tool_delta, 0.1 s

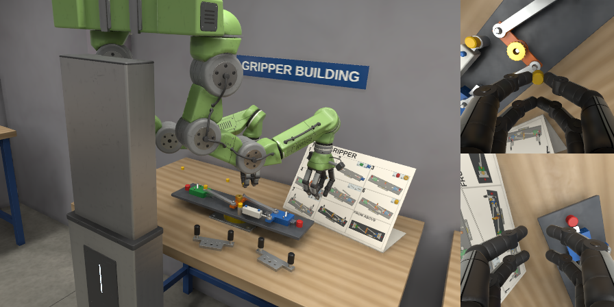R 324 525 1177, -1 100 0, -80 0 -60, 23, tips 19 -19 147, 18 19 147, -18 19 147, -18 -19 146. L 94 553 1306, 0 100 0, -22 0 98, 11, tips 18 14 147, 18 -13 147, -18 -6 146, -18 6 146. Base. Camera 1534, 1 32 95, 100 -4 0

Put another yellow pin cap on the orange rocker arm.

R503502500500500500501t500500500i500500500m500500500r500500500 L500500506500500501489t500492497i500512495m500508497r500492497
